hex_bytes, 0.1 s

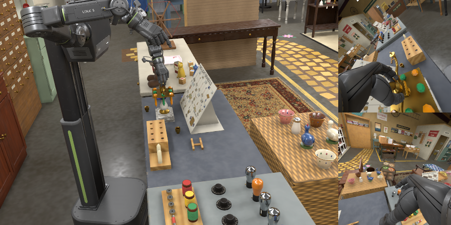R -56 338 1224, 28 87 39, 81 0 -58, 53, tips 12 -5 104, 12 84 105, 5 37 62, -8 34 55, -18 33 50. L -97 737 1807, -2 100 2, -42 -2 91, 32, tips 13 -17 104, 20 -62 105, 5 -62 105, -9 -34 55, -18 -33 50. Base. Camera 961, -3 46 89, 100 7 0

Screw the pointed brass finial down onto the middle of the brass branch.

80080080080080080058A8008008008008008008008008008008008008008008008017F980D8067F76709A3800800800800800800800800800800800800800800800800800800
